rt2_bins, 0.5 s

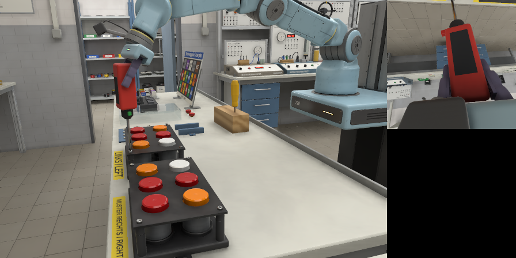R 844 217 256, 51 15 -85, -30 95 -1, 41. Base. Camera 831 952 335, -21 -94 -28, -97 23 -3

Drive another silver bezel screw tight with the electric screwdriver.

0 128 128 127 128 128 128 143 128 128 128
